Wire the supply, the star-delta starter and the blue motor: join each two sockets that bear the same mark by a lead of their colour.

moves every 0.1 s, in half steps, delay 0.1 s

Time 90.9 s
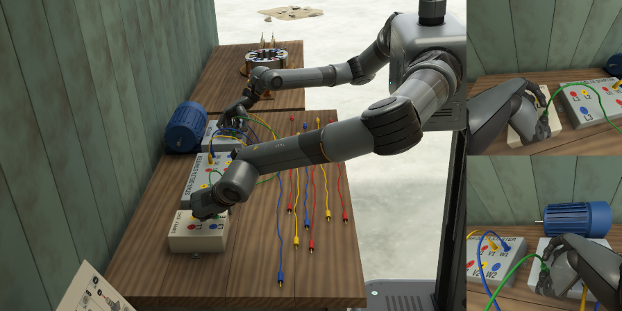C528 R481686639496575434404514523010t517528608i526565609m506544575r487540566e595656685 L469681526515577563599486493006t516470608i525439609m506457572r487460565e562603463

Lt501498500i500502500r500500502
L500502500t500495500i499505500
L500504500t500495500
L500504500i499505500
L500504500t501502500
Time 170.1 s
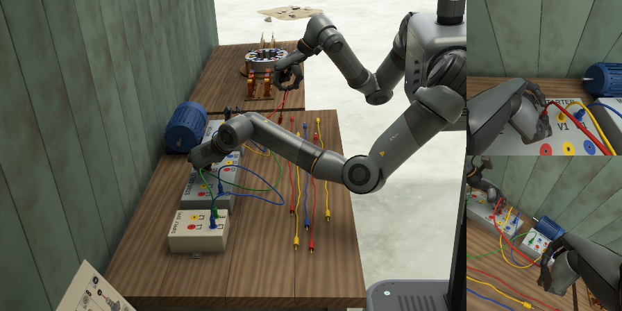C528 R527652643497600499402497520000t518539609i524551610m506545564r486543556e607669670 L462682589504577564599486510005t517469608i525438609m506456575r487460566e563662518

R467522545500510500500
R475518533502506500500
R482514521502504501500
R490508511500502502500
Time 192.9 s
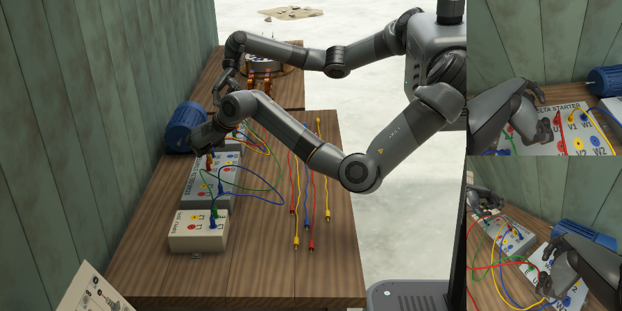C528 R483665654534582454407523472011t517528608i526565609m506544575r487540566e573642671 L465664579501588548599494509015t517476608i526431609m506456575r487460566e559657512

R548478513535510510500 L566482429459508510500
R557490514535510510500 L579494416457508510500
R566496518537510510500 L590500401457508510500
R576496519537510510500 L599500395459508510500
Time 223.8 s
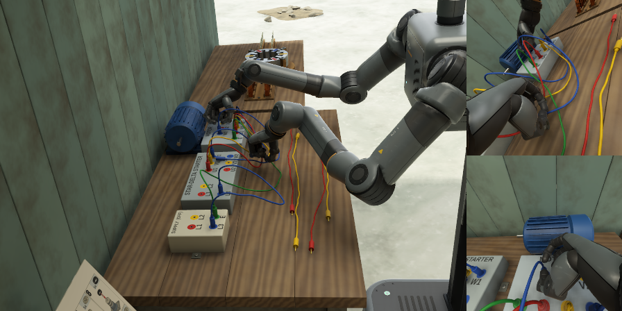C528 R469681651489577437406514532005t517532607i525561609m506544575r487540567e584662661 L505694606499600502573503432000t516459608i524450609m506456572r487460564e564661508

Lm500500497r500500497
Lm500500497r500500497
Lm500500497r500500497
Lm500500497
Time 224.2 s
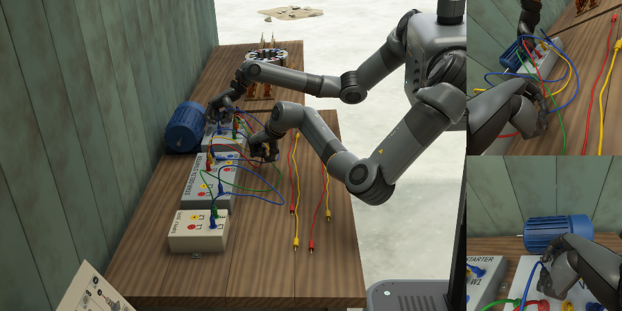C528 R469681651489577437406514532005t517532607i525561609m506544575r487540567e584662661 L505694606499600502573503432000t516458607i524450609m506456569r487460561e564661508

Lm500500497r500499498
Lm500500497
L500498500m500499498r500499499
L500490500m500499498r500499499
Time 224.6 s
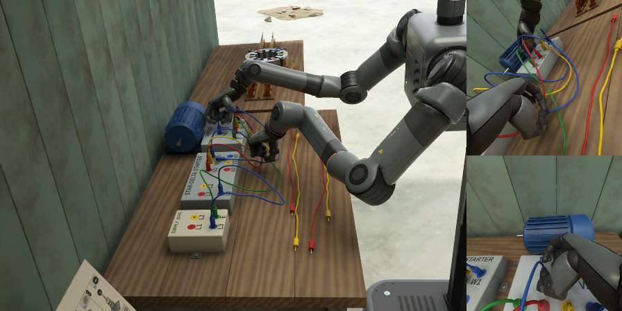C528 R469681651489577437406514532005t517532607i525561609m506544575r487540567e584662661 L505694606499600502573503432000t516458607i524450609m506456565r487459558e564661508

L502476500r500499499
L504456499r500499499
L506438499r500499499
L508422500
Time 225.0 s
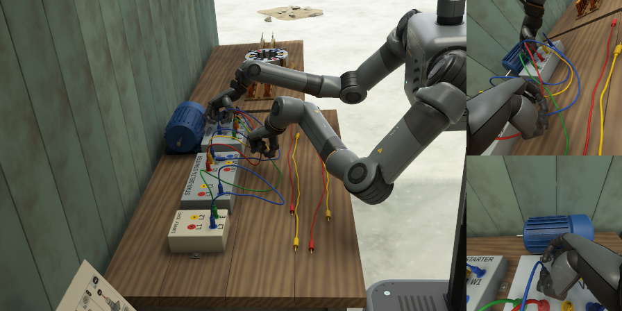C528 R468681651489576436406514532005t517532607i525561609m506544575r487540567e584662661 L506688606498600503573503432000t516458607i524450609m506455563r487458557e563660508

L510410500
L512406499
L512408499t502498499i500501499m500500501r500500501
L512408499500498500500t501499499i500500499m500501504r500501504e470466511
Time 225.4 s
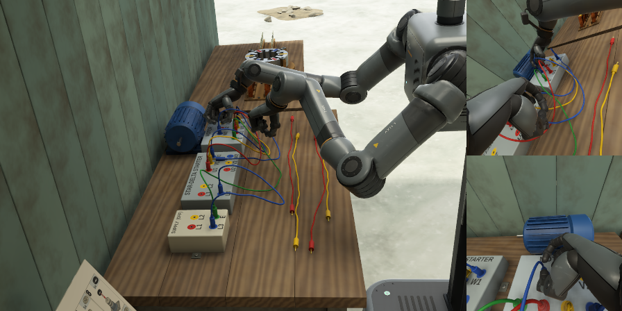C528 R469681651489576436406514532005t517532607i525561609m506544575r487540567e584662661 L508670606498600503573503432000t516458607i524450609m506455563r486457556e558655509

L510410498500492500500t501499499m500501506r500502505
L509420494500484500500m500501505r500502505
L509434486500476500500r500501502
L508454473500466500500
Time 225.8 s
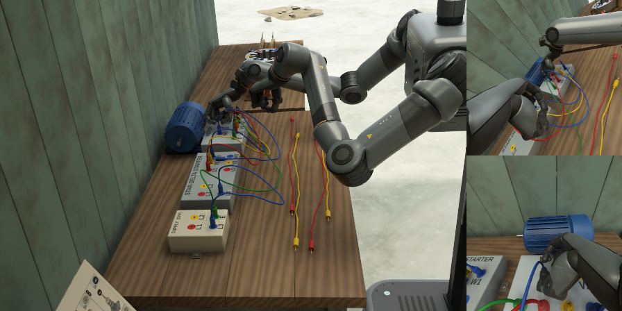C528 R468681651489577436406514532005t517532607i525561609m506544575r487540567e584662661 L510651605498600503578503437000t516459608i524449609m506456568r487459561e552648512

L509472461500460500500
L511490448498456499500
L509502440498454499500
L507514441498454500500
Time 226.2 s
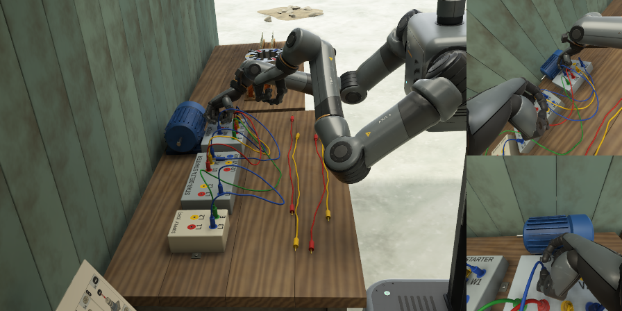C528 R469681651489576436406514532005t517532607i525561609m506544575r487540567e584662661 L512644597498600502593503462000t516459607i524449609m506456569r487459562e552648512

L505526441498454500500
L503538442498454500500
L503546442498456500500e515502458
L500548447498462499500e506482445
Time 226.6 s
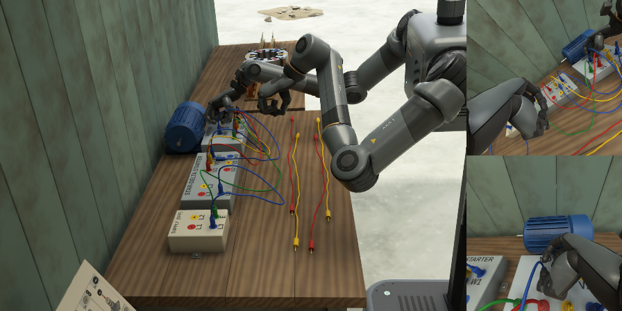C528 R469681651489576436406514532005t517532607i525561609m506544575r487540567e584662661 L513649583496600501600504497000t516459607i524449609m506456569r487459562e556652508

R500500500 L498544455500468498500m500500499e503482452
L499536471500480500500e505492470
L498522484500488500500i500501499e505500486
L501510494
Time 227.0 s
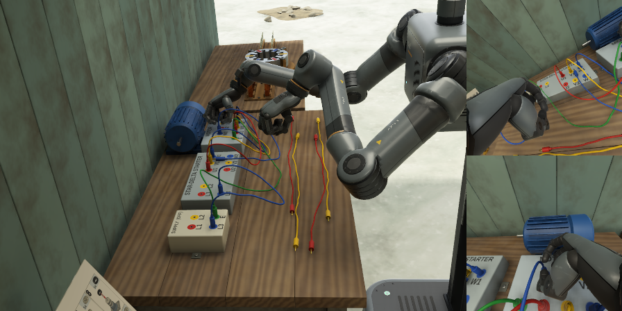C528 R468681651489577437406514532005t517532607i525561609m506544575r487540567e584662661 L513658574496600500598503520000t516459607i524449609m506456569r487459562e557650498

hold
hold
L498500500498502500500
L496500509500514500500t500500499i500500499m500500501
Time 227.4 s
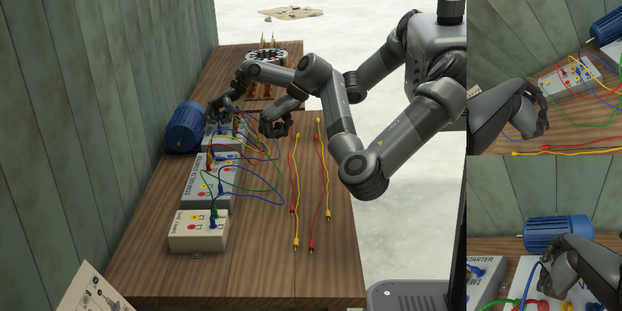C528 R468681651489576437406514532005t517532607i525561609m506544575r487540567e584662661 L513659573497600500597503523000t516459607i524448609m506456568r487459562e558650498

L495500522500530500500t500506500i501494501m500500503r500500502
L491498539500542500500t500512501i501488501m500500506r500500504
L485500559500550500500t500512501i501488501r500500505
L481508576502554500500i501493500
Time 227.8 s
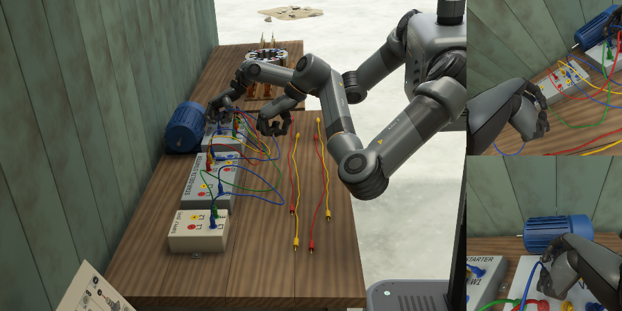C528 R469681651489577437406514532005t517532607i525561609m506544575r487540567e584662661 L512659578497600500600503503000t516464607i525443609m506456571r487460564e557648497

L477516587502554500500t500503500
L477534587502554500500m500500501e484490526
L481554578502554500500t501499500e490494519
L486574557502554501500i500501500
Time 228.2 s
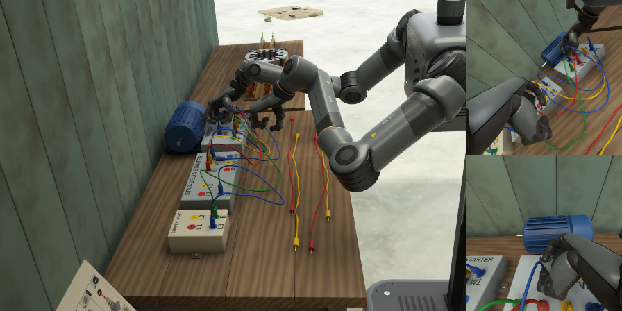C528 R468681651489577437406514532005t517532607i525561609m506544575r487540567e584662661 L507663596498600501593502463009t516472608i526436609m506456575r487459567e553646502

L490584537502550501500
L496580519502536501500
L499568506502520500500
L500548500502508500500
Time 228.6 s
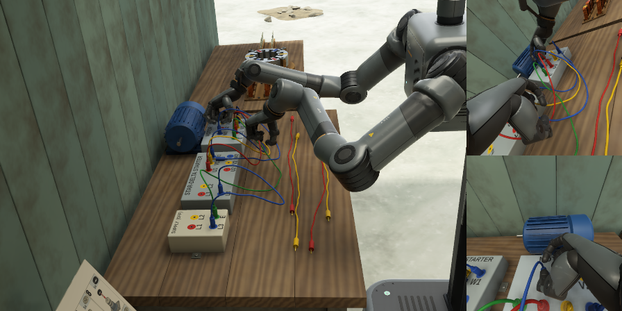C528 R468681651489577437406514532005t517532607i525561609m506544575r487540567e584662661 L505680605498600502574503433008t517471608i525437609m506456575r487459567e554647503

L500532500
L502538500
L502550500
L500552500
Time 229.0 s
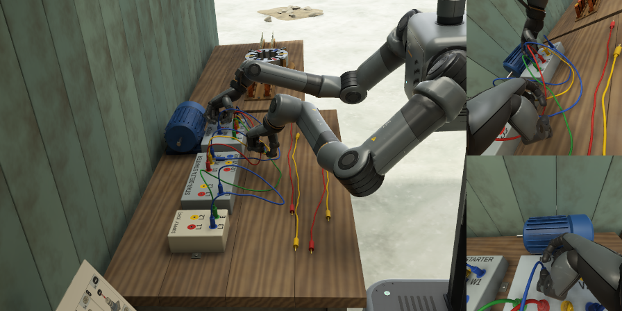C528 R469681651489577437406514532005t517532607i525561609m506544575r487540567e584662661 L505690605499600503572503430007t517471608i525437609m506456575r487459567e556651503

L500546500
L502538500
L502528500
L500518500
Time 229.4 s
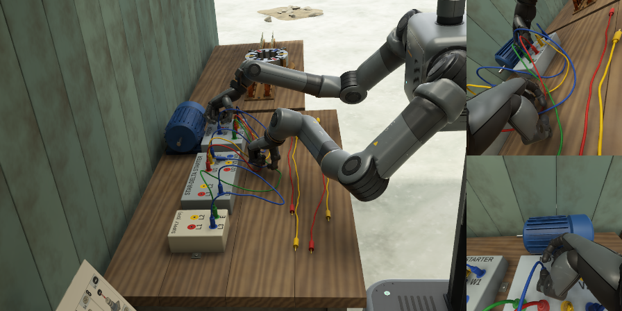C528 R468681651489577437406514532005t517532607i525561609m506544575r487540567e584662661 L505700605499600503572503431007t517471608i525437609m506456575r487459567e559654503

L500512500
hold
L501506498
Lr500501500
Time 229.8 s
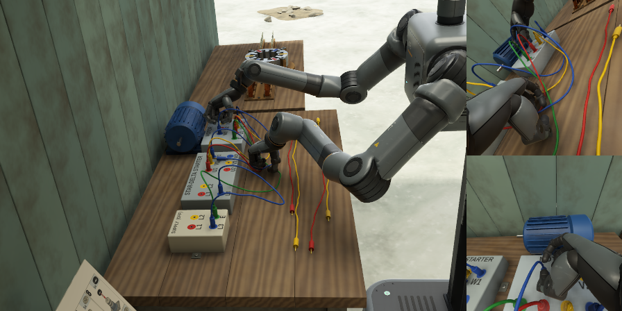C528 R469681651489577437406514532005t517532607i525561609m506544575r487540567e584662661 L505702606498600503572504431007t517471608i525437609m506456575r487459567e560655504

hold
hold
hold
hold
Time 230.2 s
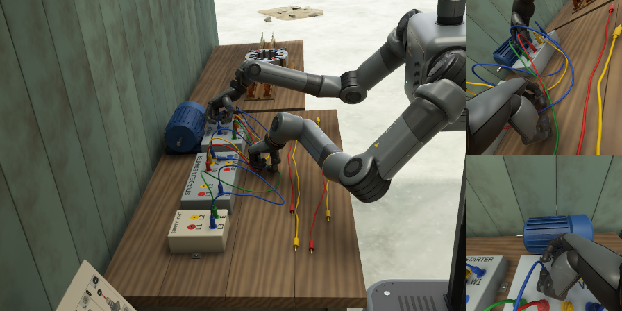C528 R469681651489577437406514532005t517532607i525561609m506544575r487540567e584662661 L505702606498600503572504431007t517470608i525437609m506456575r487460567e560655504

L500504500t500495500i499504501
L500502500
Li499505500
Lt500497500i499506500r500499500
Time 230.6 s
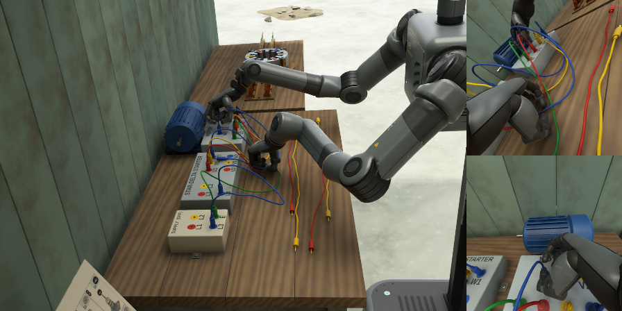C528 R469681651489577437406514532005t517532607i525561609m506544575r487540567e584662661 L505702606498600503572504431003t517467608i525439609m506456575r487460567e560655504

hold
Lt500498500i499505500
Lt500497499i500500499
Lt500496499
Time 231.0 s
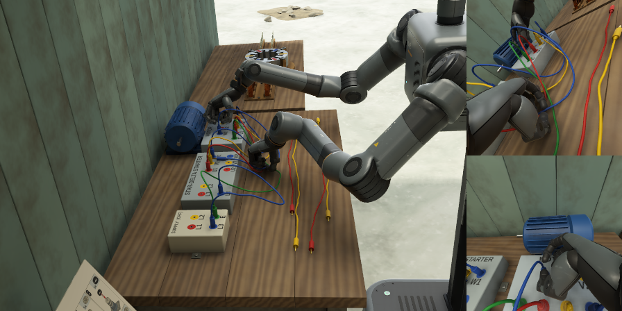C528 R469681651489576436406514532005t517532607i525561609m506544575r487540567e584662661 L505702606498600503572504431000t517464608i525444610m506456575r487460567e560655504

Lt500496500i500498500
L500502498t500496500
Lt500496500
Lt500496500
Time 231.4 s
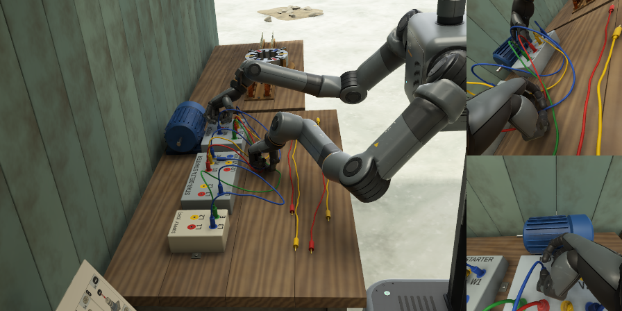C528 R469681651489577437406514532005t517532607i525561609m506544575r487540567e584662661 L505702606498600503572503430000t517460608i525443608m506456575r487459567e560655504

Lt500496500
Lt500495499
Lt500499499i500501500
Lt500496497i499505498m500500498r500500498
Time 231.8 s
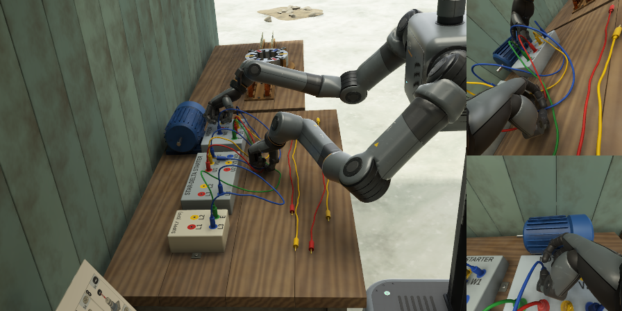C528 R469681651489577437406514532005t517532607i525561609m506544575r487540567e584662661 L505702606498600503572503430000t518457608i525443609m506456575r487459567e560655504

Lt501493496i500507497m500500497r500500497
L500500498t501492495i499508496
L501494498t501493496m500500497r500500497
L500486498m500500497r500500497
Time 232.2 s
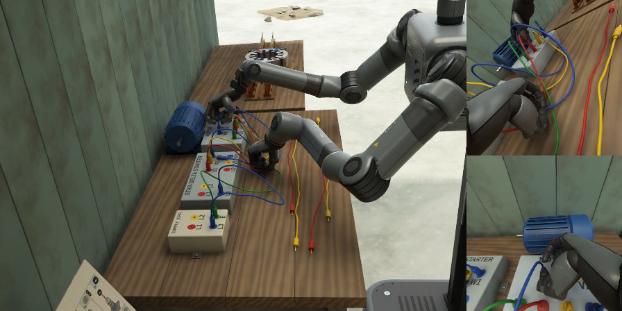C528 R468681651489576436406514532005t517532607i525561609m506544575r487540567e584662661 L505702606498600503572503431000t518456607i525444608m506456573r487459564e560655504

L500476500m500500497e489486496
L500468500m500500497r500500497
L500458502m500500497
L500462502m500500497r500500497
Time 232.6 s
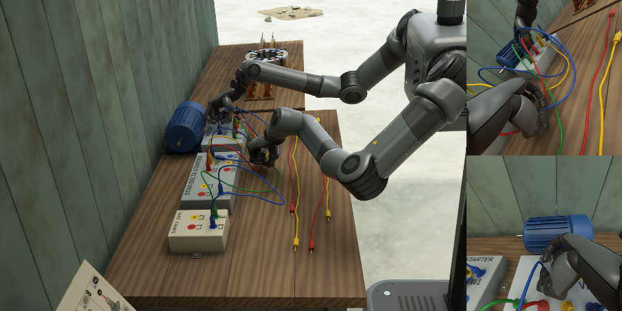C528 R468681651489576436406514532005t517532607i525561609m506544575r487540567e584662661 L505697605498600503572503431000t518457607i525444608m506456569r487459561e558653503

L500478500m500500497r500499497
Lm500500497
hold
Lm500499498r500499499
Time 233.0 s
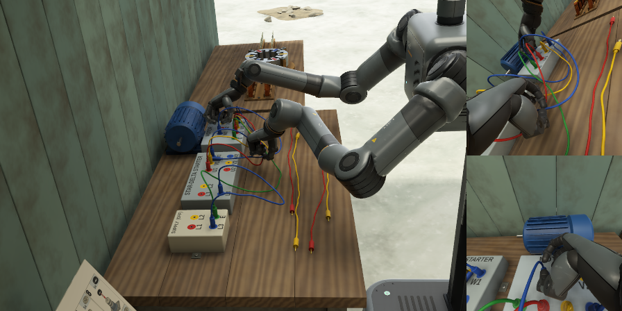C528 R468681651489576436406514532005t517532607i525561609m506544575r487540567e584662661 L505692606498600503572503431000t518457607i525444608m506456565r487458557e557651503

hold
L502496500
L502486500
L501466498
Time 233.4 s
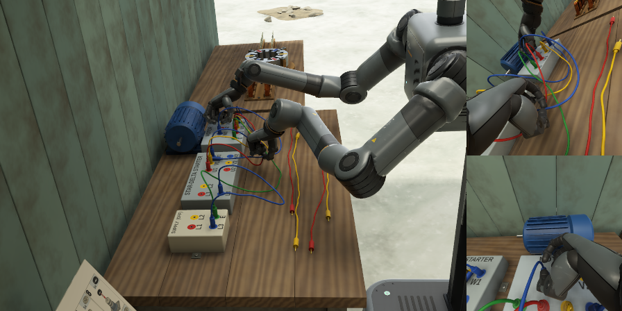C528 R468681651489577437406514532005t517532607i525561609m506544575r487540567e584662661 L505692605498600503572503431000t518457607i525444608m506455563r486458557e557651503

L506442499
L508424500
L510410500
L512402499
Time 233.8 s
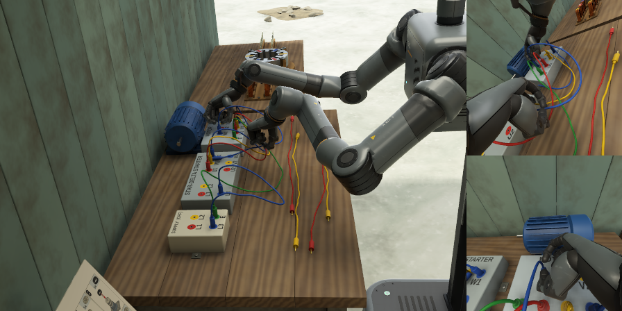C528 R468681651489576436406514532005t517532607i525561609m506544575r487540567e584662661 L506678605498600503572503431000t518457607i525444608m506455563r486458557e553646502

L512400499e476458502
L512402499500498500500
L512404497500492500500
L510418491500482498500
